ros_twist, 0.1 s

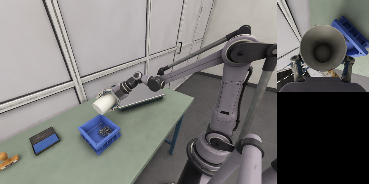R 506 174 177, 51 62 -59, -62 -20 -76, 80. Camera 58 412 548, 55 -64 -53, -76 -65 0

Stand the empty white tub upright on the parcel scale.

twist: {linear: {x: 0.037, y: -0.159, z: 0.000}, angular: {x: -0.71, y: -0.11, z: 0.06}}
gripper: {position: 0.071}
